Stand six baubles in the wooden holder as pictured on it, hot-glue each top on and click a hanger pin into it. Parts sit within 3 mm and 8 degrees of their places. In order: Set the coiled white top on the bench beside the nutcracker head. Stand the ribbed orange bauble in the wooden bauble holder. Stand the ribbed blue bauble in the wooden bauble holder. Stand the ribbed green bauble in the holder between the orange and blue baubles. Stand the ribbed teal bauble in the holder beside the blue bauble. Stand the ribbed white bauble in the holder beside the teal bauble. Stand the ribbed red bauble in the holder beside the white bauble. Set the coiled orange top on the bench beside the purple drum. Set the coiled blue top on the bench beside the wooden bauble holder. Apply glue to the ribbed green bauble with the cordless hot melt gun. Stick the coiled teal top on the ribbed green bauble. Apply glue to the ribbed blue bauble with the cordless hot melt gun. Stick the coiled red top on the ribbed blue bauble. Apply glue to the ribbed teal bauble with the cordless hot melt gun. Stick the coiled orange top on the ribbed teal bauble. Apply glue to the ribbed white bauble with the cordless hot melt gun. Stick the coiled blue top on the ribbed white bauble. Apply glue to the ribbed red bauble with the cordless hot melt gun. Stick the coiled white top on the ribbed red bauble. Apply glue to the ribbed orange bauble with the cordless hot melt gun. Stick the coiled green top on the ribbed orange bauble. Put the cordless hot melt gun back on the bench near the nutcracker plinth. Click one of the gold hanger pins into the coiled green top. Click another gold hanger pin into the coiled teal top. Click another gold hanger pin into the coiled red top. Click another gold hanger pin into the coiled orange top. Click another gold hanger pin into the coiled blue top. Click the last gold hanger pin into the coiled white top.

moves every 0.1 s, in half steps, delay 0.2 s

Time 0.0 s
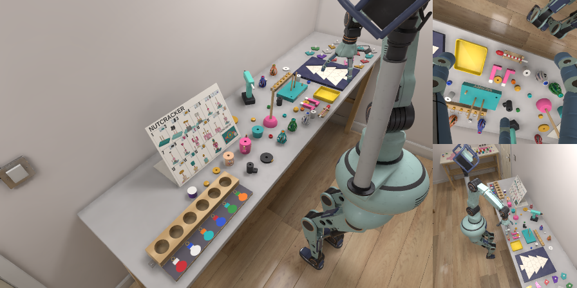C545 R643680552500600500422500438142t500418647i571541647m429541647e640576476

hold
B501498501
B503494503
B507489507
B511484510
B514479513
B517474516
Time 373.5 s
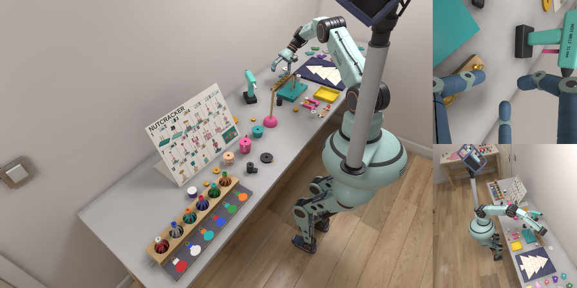C545 R576714615441573465419450531042t500464638i522513633m478513633e622632559

R529506530519482484500t500505499i498499500m502499500
R526506529516484483500t500505500
R526506529518484482500t500505500
R529506530519484484500t500504499i497498498m503498498
R528506528517484485500t500502500i500499500m500500501
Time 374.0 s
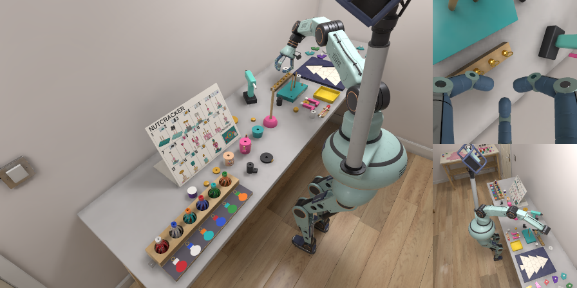C545 R584716624458586470409459510028t500476632i518511633m482510633e622637560

R529506530516482483500i501500500m500500501
R529506530518482482500i501501501m499501501
R528506528519484484500
R528506528519484484500
R528506528516484483500
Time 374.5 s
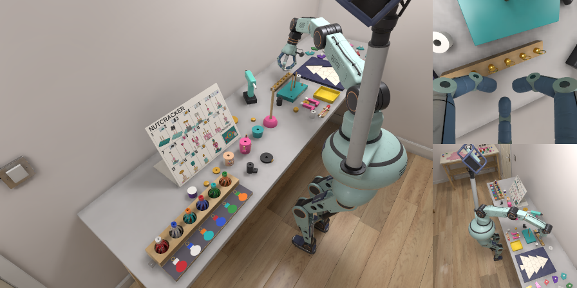C545 R592718632476595480404473489025t500479632i518510632m483510633e621640561

R529508530518482482500
R529508530519482484500
R527506527517484485500
R525506523515486486500
R514504515509492491500
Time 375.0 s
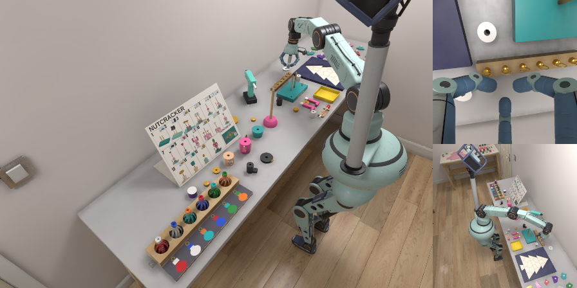C545 R601720641493600493405491470025t500479633i518510633m482510633e620640561

R505500506
R501500502502500499500
R500500500
hold
R500504500
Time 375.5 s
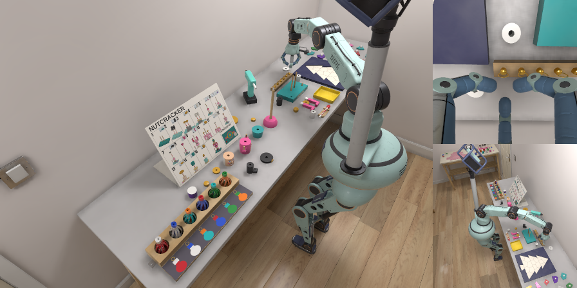C545 R604721644500600500407500464025t500479633i518510633m482510633e619639561

R501524502
R502546504
R502560504
R501560502
R500548500
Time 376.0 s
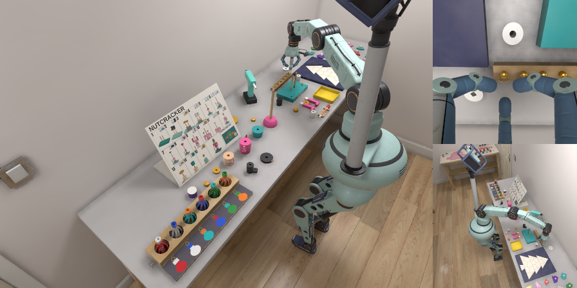C545 R604724645500600500407500464025t500479633i518510633m482510633e619642561

R500530500
R500514500
hold
hold
R500500500t500505500i496497500m504497500
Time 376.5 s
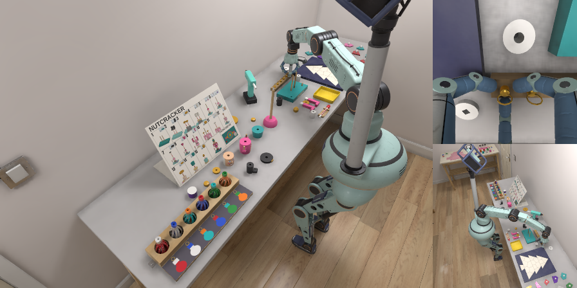C545 R604736645500600500407500464025t500479632i517510632m483510632e619648563

R500498500
R500496500t500505500i496497500m504497500
Rt500504500i496498500m504498500
Rt500504500i496498500m504498500
Rt500504500i496498500m504498500
Rt500504500i496498500m504498500
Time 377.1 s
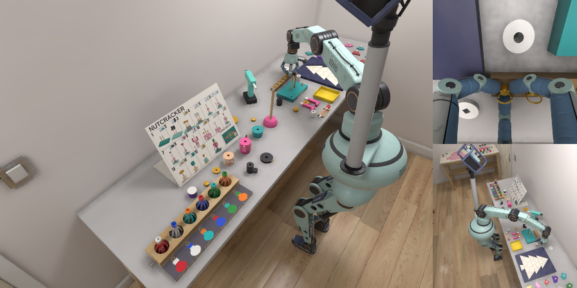C545 R604736645500600500407500464015t500485632i514508632m487507633e619648563

Rt500501499i497498498m503498498
Rt500504496i493496494m507496494
Rt500507494i489494490m511494490
Ri489494491m511494491
hold
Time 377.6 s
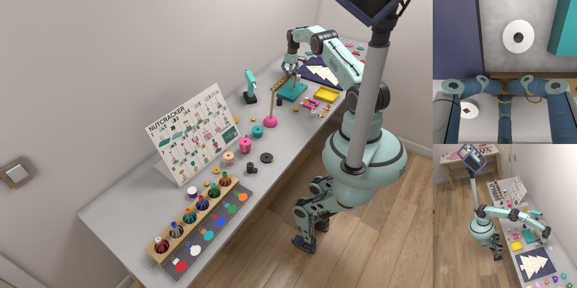C545 R604736645500600500407500464009t500488633i511506633m489506633e619648563

R500494500
R500466500
R499432498
R497402495
R490388485
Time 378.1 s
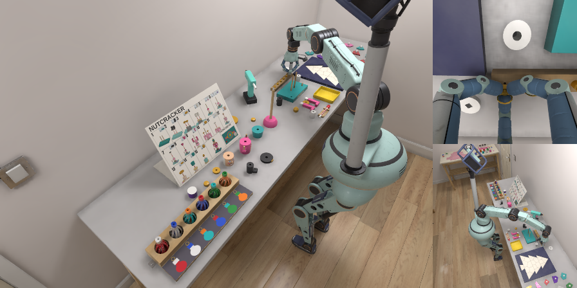C545 R604731645500600501407500464007t500488632i510506632m490506632e619646562

R475392459
R456406431
R442432408
R435458394
R430480390
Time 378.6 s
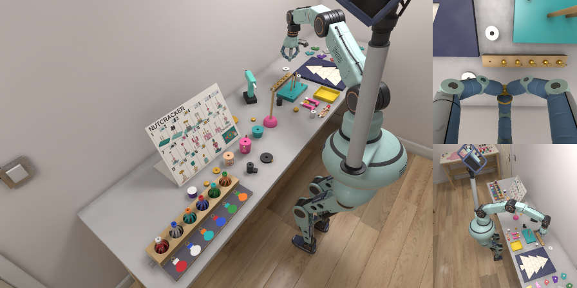C545 R597704634500600501407500464007t500488632i510506632m490506632e617622553

R428490386
R428498386
R428500386
R430500390
R429500388
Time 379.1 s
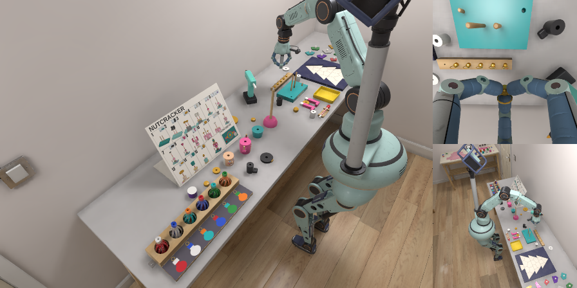C545 R579700604500600501407500464007t500488632i510506632m490506632e609599533

R430502390
R429502388
R429502388498502501500
R429500388
R432500389
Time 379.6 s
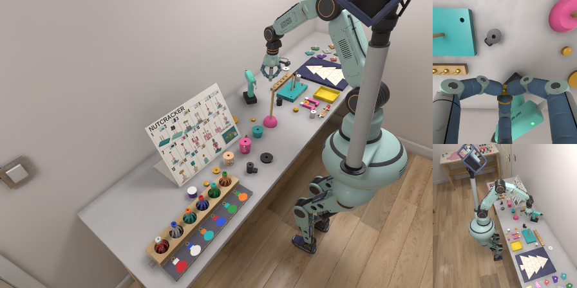C545 R562700576500600501407500464007t500488632i510506632m490506632e604589516

R430502390
R429502388
R430500390
R431502387
R434502388
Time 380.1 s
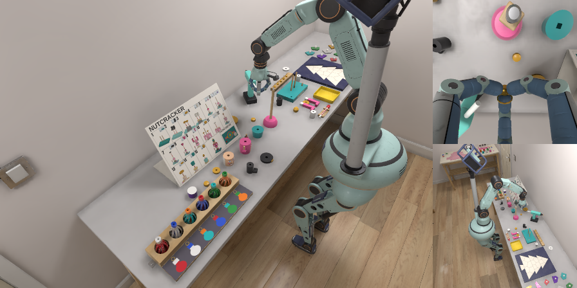C545 R543700545500600501406500465007t500488632i510506632m490506632e599585503

R435502385
R437500386
R438500383
R443502383
R445502380
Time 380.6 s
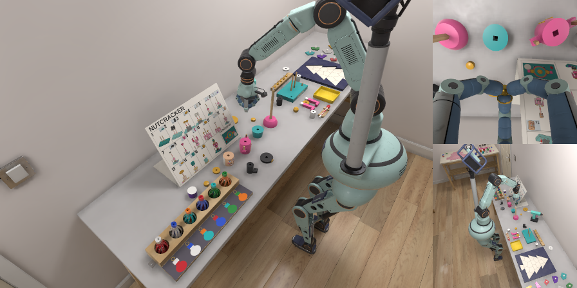C545 R524701510500600501406500465007t500488632i510506632m490506632e592585492

R446502377
R451502377
R454502375
R459502375
R461502371
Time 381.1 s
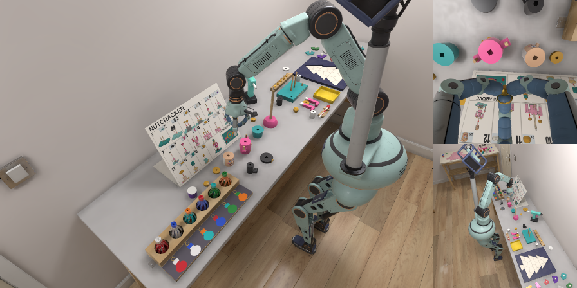C545 R510701477500600501406500465007t500488632i510506632m490506632e583589480

R462500373
R466502376
R468510384
R471516396
R481526427
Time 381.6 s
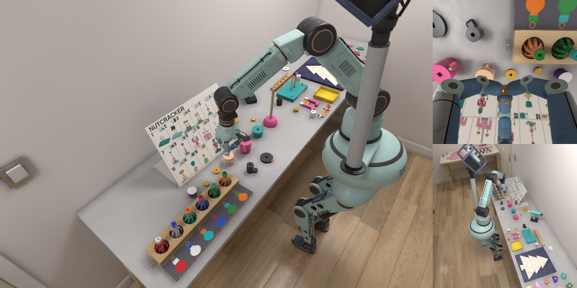C545 R500702442500600501406500465007t500488632i510506632m490506632e575596465

R488532459
R494522483
R498508496
hold
hold
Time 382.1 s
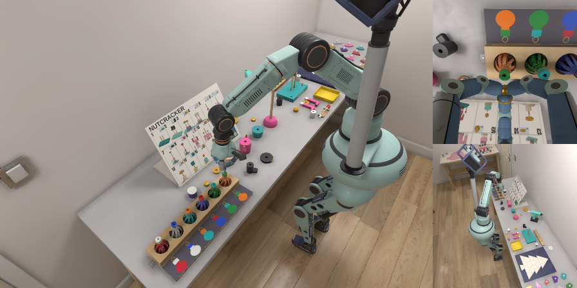C545 R496708428500600500406500465007t500488632i510506632m490506632e569604456

R499514503
R497530504
R497534504
R498526501
R500516500
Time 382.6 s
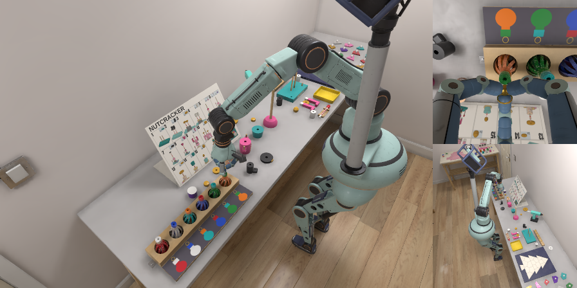C545 R497711428500600500406500465007t500488632i510506632m490506632e567605456

R500512500
R500510500
R500510500
R500510500
R500512500
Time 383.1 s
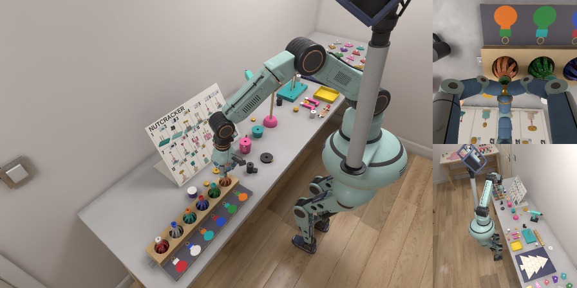C545 R496716428499600500406499465007t500488632i510506632m490506632e566607455

R500512500
R500512500
hold
hold
hold
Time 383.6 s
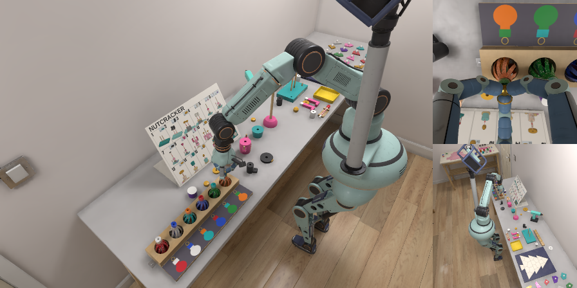C545 R496717428499600500406499465008t500488631i510506632m490506632e565608455

R502504499t500505497i493496495m506496495
R502500499t500501499i498499499m502499499
R500500500t500498500i501501500m499501500
Rt500496500i503502500m497502500
R500496500t500493501i506503500m494504500
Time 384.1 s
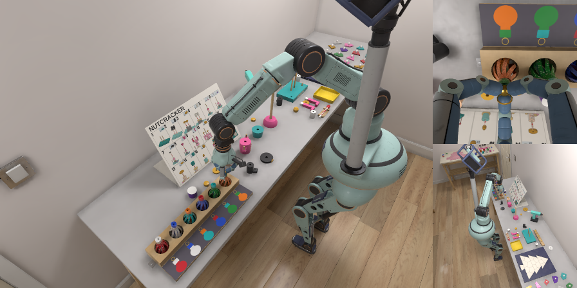C545 R496717428499600500406499465008t500488631i510506632m490505631e565608455

R500490500t500493501i507504501m493504501
R500488500t500496501i505503501m495503501
R500492500
hold
hold
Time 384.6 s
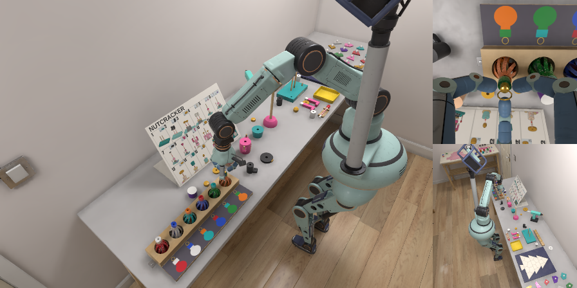C545 R496715428499600500406499465024t500480633i517510633m483510632e566607455

hold
R500466500
R500430500
R501398502
R503382510
R513386538
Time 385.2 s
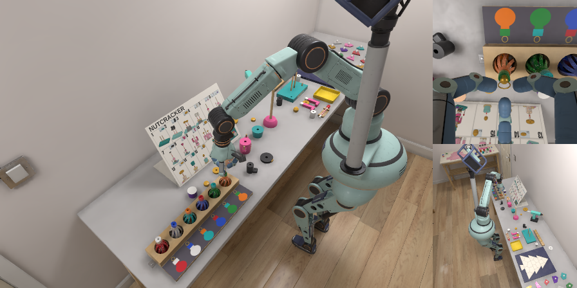C545 R496708428499600500406499465025t500480633i518510633m482510632e568604456

R522404570
R532434598
R538466615
R541490625
R540504628
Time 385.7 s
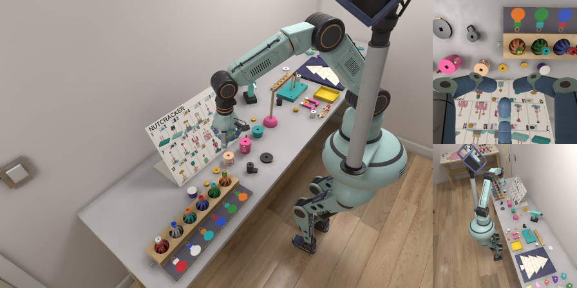C545 R501682442499600499406499465025t500480633i518510633m482510632e580591465

R540514628
R541518625
R542518622
R543518624
R545520623
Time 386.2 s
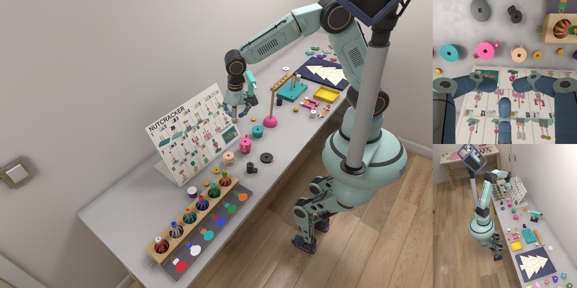C545 R511682476499600499406499465025t500480633i518510633m482510632e591584479

R547520622
R548518621
R550518620
R555518620
R556518619
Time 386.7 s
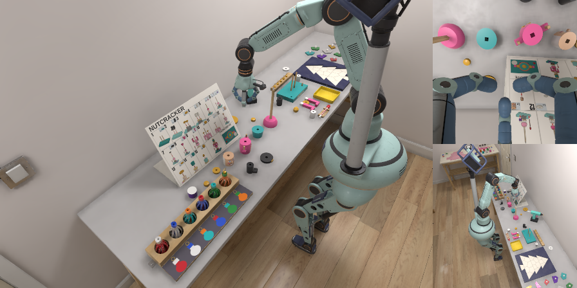C545 R523687510499600499406499465025t500480633i518510633m482510632e597582489

R558520619
R559520616
R562518617
R564518616
R567520614
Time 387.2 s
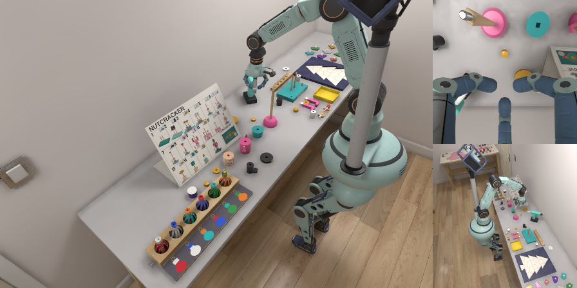C545 R539692542499600499406499465025t500480633i518510633m482510632e600583500

R568520611
R571520612
R571518612
R572518611
R572520611
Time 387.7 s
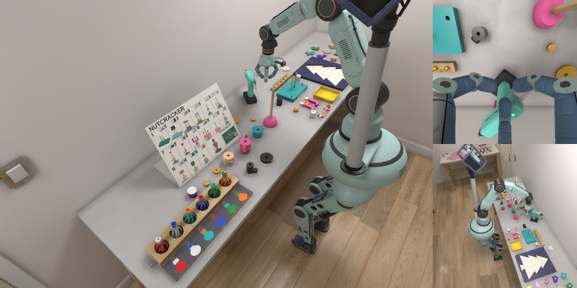C545 R555697570499600500406499465025t500480633i518510633m482510632e602589515

R572520611
R571520612502498499500
R570520610
R572524611
R568532607
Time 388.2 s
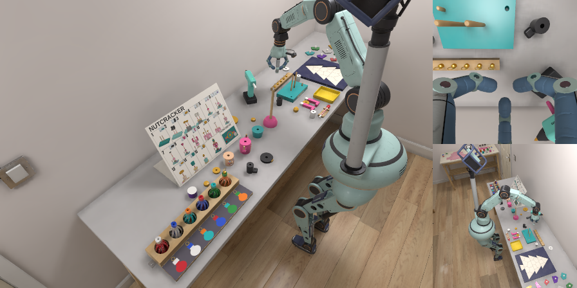C545 R576702603499600500407499464025t500480633i518510633m482510632e607599532

R566542603
R558556592
R547566575
R528564546
R511552521
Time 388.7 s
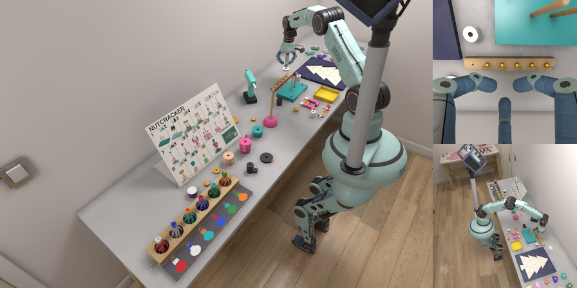C545 R595712631500600500407499464025t500480633i518510633m482510632e614621552

R501530506
hold
hold
R500500500
R500504500
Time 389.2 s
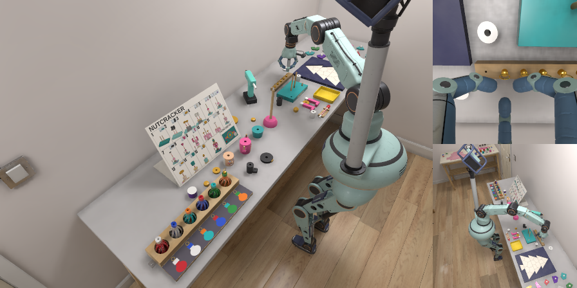C545 R599723638500600500407500464025t500480633i518510633m482510632e616632557

R500522500
R502542499
R500552500
R500550500
R500540500
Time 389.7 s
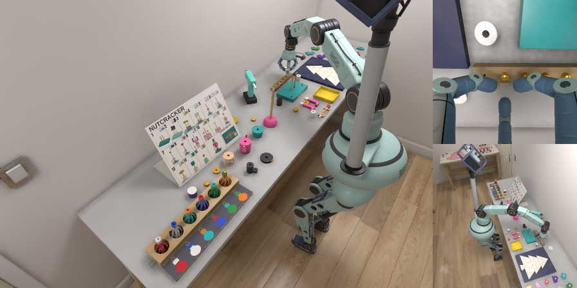C545 R599728638500600500407500464025t500480633i518510633m482510632e616634558

R500526500
hold
R500504500
hold
hold
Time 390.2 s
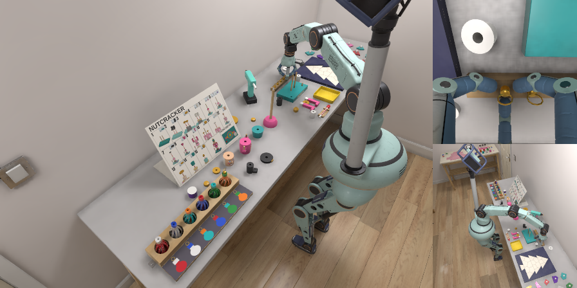C545 R599736638500600500407500464025t500480632i518510632m482510632e615639560

R500500500t500505500i496498500m504498500
R500498500
Rt500505500i496497500
Rt500504500i496497500m504498500
Rt500503500i496497500m504498500
Rt500504500i496498500m504498500
Rt500504500i496498500m504497500
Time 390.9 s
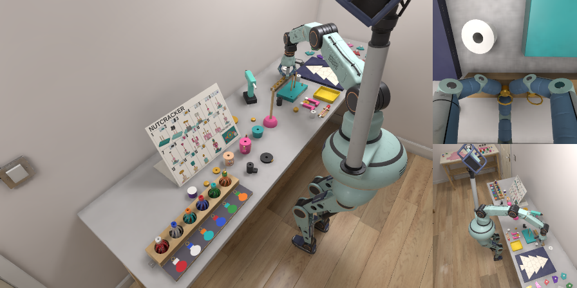C545 R599736638500600500407500464014t500486632i513508632m486508632e615639560

Rt500500499i498499499m502499499
Rt500503497i494496495m506496495
Rt500506494i490494491m510494491
Rt500508494i489494491m511494491
Rt500507495
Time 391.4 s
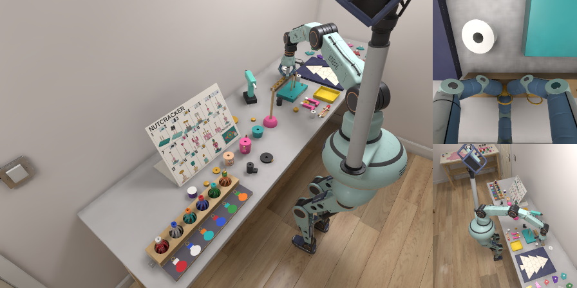C545 R599736638500600500407500464008t500488632i511506632m489506632e615639560

R500494500t500507496i490495493m510495493
R500466500
R499432498
R495402496
R490386485
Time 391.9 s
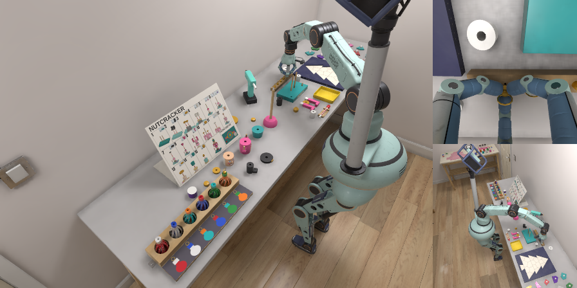C545 R599731638500600501407500464008t500488632i510506632m490506632e615637559

R474390462
R456404435
R439428412
R433452399
R429474392
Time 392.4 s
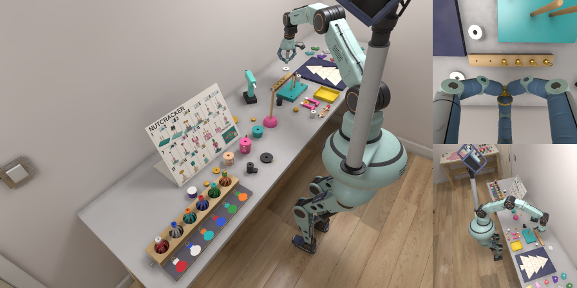C545 R593706630500600501407500464008t500488632i510506632m490506632e614616549

R428486393
R424492391
R426496390
R426496390
R426496390
